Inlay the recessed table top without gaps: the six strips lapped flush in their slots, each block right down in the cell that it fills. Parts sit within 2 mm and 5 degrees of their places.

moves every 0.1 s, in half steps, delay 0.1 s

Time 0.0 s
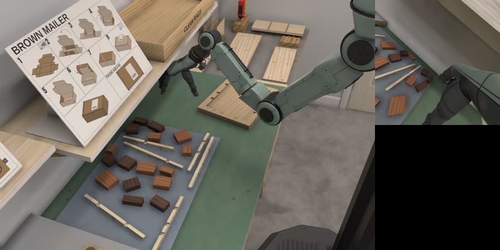C539 R488708561500600500403500522115t519487648i527625649m505626650r484626645e573695509

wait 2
Ri501500500m501500500r500488501
Ri502500500m502500500r500451492
Ri503500500m502500500r502431465
Rm502500500r503444438
Rr504476447
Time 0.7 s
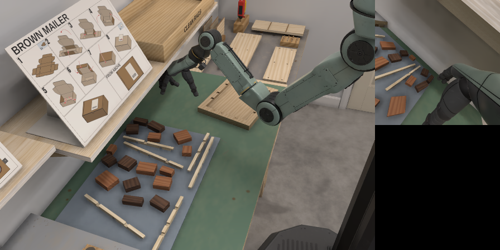C539 R488708561500600500403500522115t519487648i530625649m507626650r484560621e573695509

hold
hold
Ri500499500
R503494496t500504501i500494501m500496500
R504490491500498500500t500507501i500491501m500493500
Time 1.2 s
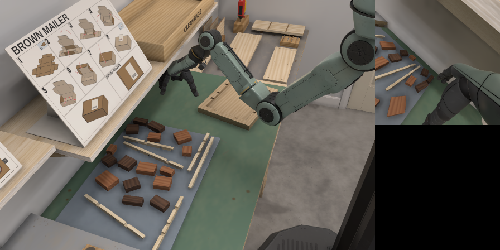C539 R488708561500600500403500522115t519487648i530624649m508626650r487549580e573695509

R508490485500494500500t500509501i500490500m500490500
R512492478500492500500t500510500i500490500m500490500
R515494472500490500500t500510500i500490500m500490500
R519496466500488500500t500510500i500490500m500490500
R521498462499488498500t500510500i500490500m500489500
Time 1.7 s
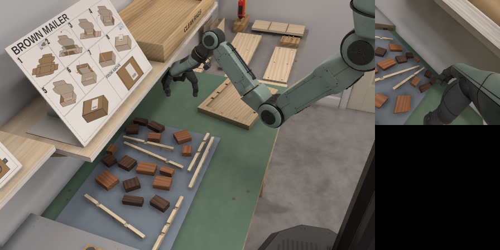C539 R491706555500600500401500516086t520503649i530606650m508610650r487549580e575696508

R523500457499486498500t500511500i500490500m500489500
R524502454498484501500t500511500i500489500m500489500
R525500456498484501500t500510500i500495500m500494500
R524500459499486498500t500503500i500496500m500495500
R521500462499486498500t500502500m500496500
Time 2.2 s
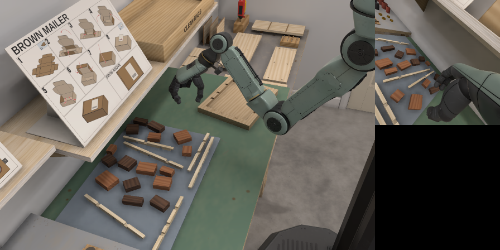C539 R498706543499600500400499502055t520519649i530592650m508595650r487549580e579700503

R518500469499488498500t500499500i500499500m500499500
R512500476499492498500t500506499i500497499m500498499r500500498
R509500482498494501500t500501500i501500500m500499500r500500499
R507500487498496501500t500501500i501500500
Ri500501500
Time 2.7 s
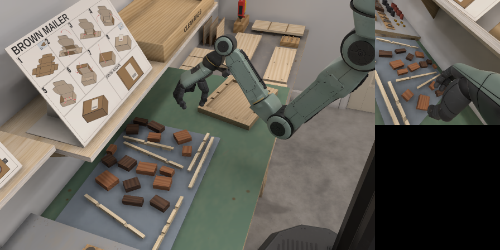C539 R502706536499600500400499493050t520521649i531590650m508591650r487549579e582703500

Rt500501500
R500500500
hold
B501500499
B507500491
B519500476
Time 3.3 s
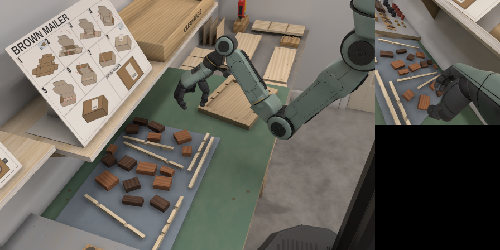C539 R502706536500600500400500493050t520522649i531590650m508591650r487549579e582703500

R497502504 B529499463
R494506506499500498500 B534499456
R496504505 B533499459
B525499469
B512500484
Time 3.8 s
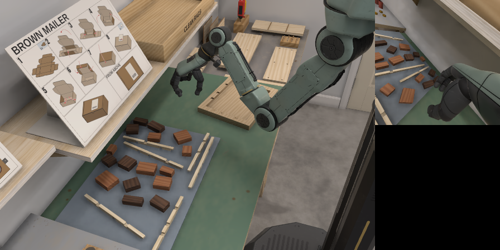C539 R497706560500600500400500507050t520522649i531590650m508591650r487549579e573703511

R505496494
hold
R500498497
hold
hold
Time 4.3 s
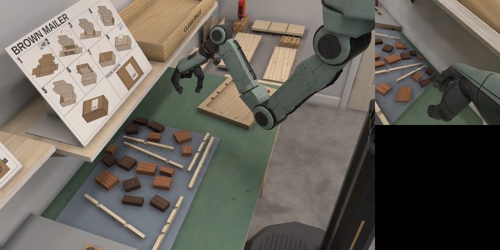C539 R498706561500600500400500509050t520522649i531590650m508591650r487549579e572703513

hold
hold
R499508488t500502500i500498500m500497500
R495518479500502500500t500506500i500494500m500494500
R494528467t500509500i500491500m500491500
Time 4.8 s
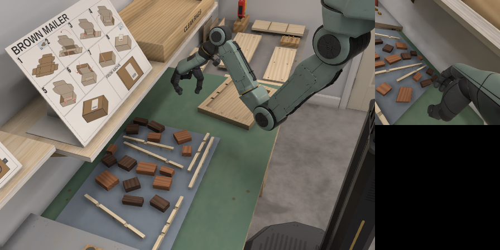C539 R498707560500600500400500509047t520523649i531589650m508589650r487549579e572703513

R496536456500502500500t500511500i500490500m500490500
R495542445500504500500t499500500i500501500m500499500
R491550433500506500500t500506499i500497500m500496499r500500499
R488556422500506500500t499500500i500499500m500498500r500500501
R487556413500506500500t500504500i500496500m500495500
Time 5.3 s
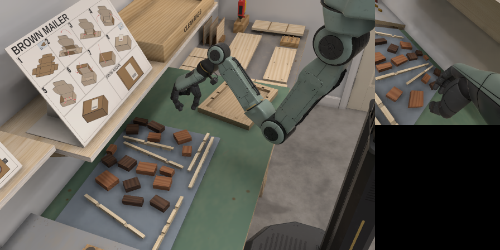C539 R495719545500600500401500513028t520533648i531581650m508580649r487549579e577709500

R488556408500506500500t500503500i500496500
R486552406501506502500t501507499i500496500m500497499r500500499
R487548403500506503500t502517496i499492498m500493497r500500496
R487544403498508501500t500500501i500499500m500500501r499500500
R486538402498508501500t499500500i500498500m500499500r499500500
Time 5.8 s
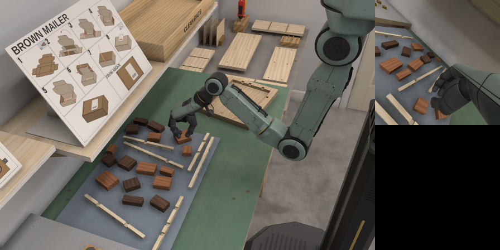C539 R492733519500600500402500519008t521545646i530573649m508572648r487549578e589714484

R485532397498506501500t499492502i501503501m500503501r500500502
R487526396500506500500
R485522395500508500500m500502501
R484514396498508501500
R485508395498506501500
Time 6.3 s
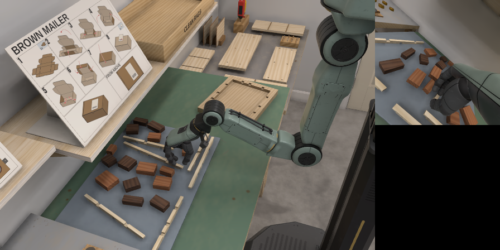C539 R487741491501600501404500527019t520537649i531575650m508576650r487549580e597715478

R484504393498506501500
R484502393498508501500
R484500393497508500500
R484500393497506500500
R485500397499506498500
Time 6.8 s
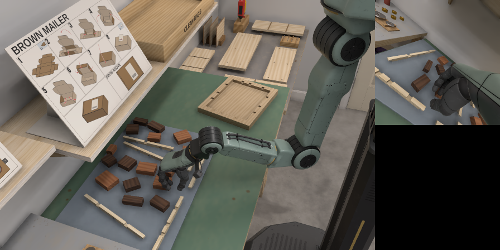C539 R483741461500600500406500534019t520537649i531575650m508576650r487549580e592714474

R486500406500506500500
R487500421498506501500
R491504437
R494510457499502498500
R496512474
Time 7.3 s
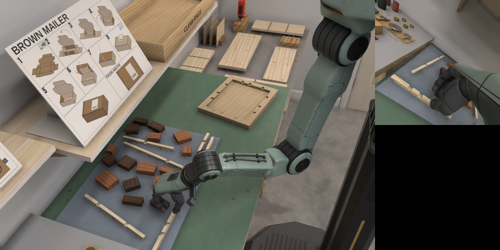C539 R480742439500600501408500539019t520537649i531575650m508576650r487549580e583713467

R499508488
R500502497498500501500
hold
hold
R498520501
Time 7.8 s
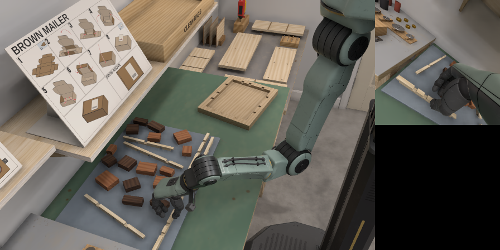C539 R479744437500600500408500539019t520537649i531575650m508576650r487549580e582712466

R498540504
R500538503
R501524502
R500516500
R500510500
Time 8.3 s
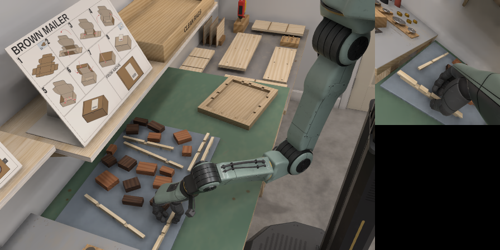C539 R479751437500600500408500539020t520537649i531575650m508576650r487549580e584713467

R500504500
R500504500
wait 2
R500498500
R500494500t500502500i500499500m500498500
R500494500t500506500i500495500m500495500
Rm500495500
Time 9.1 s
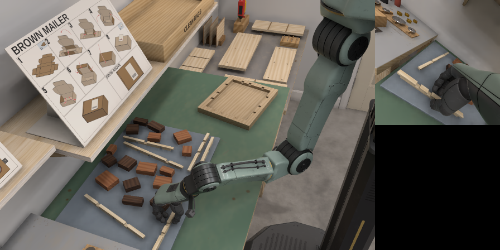C539 R479751437500600500408500539019t519537649i531575650m508575650r487549580e584713467

Rt500505500i500495500m500495500
Rt500505500i500495500m500495500
Rt500501500i500499500m500499500
Rt501509497i499497499m500497498r500500499
Rt502518493i498493497m500493496r500500496
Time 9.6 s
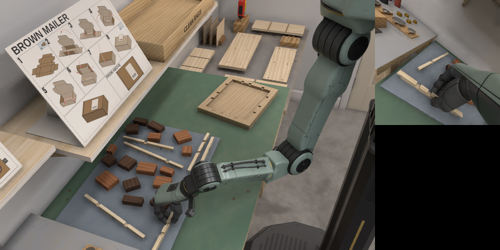C539 R479751437500600500408500539009t519541650i531569650m508570651r487549580e584713467

Rt502523491i498489496m499489495
Rm499489495r500500496
Ri498488496r500500497
Rr500500497
Rm499489495r500501497
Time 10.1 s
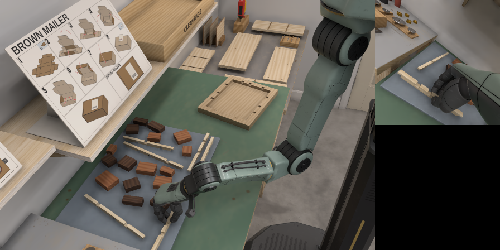C539 R479751437500600500408500539006t520544648i531569650m508570650r487549574e584713467

R500498500
R500486500r500501497
R501474502
R503464508500502500500r500501497
R508460519500506500500
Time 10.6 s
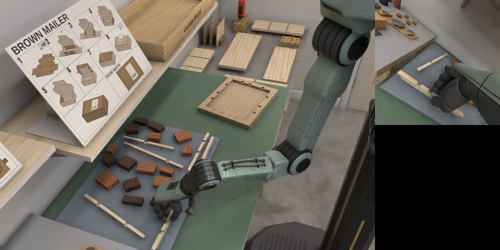C539 R479748437500600500408500539006t519544648i531569650m508570650r487550570e583713467

R519470543500512500500
R531486567500520500500
R539496585500526500500
R545500593500528500500
R546502595502530499500
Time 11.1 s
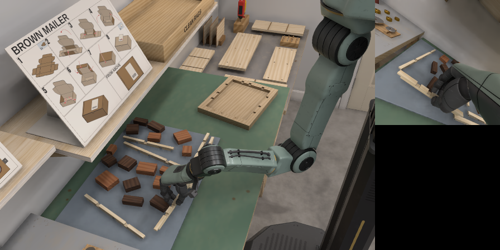C539 R485742451499600499415500552006t519544648i531569650m508570650r487551568e589714471

R545500596503530500500
R545500596503530500500
R545502596502530499500
R546502598502530499500
R546500598503530500500
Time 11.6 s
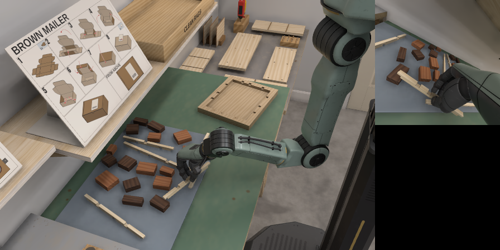C539 R498742478499600500433499574006t519544648i531569650m508570650r487551568e601715476

R545500596503530500500
R545500596503530500500
R545500596503530500500
R544500599504530499500
R543500597503530498500
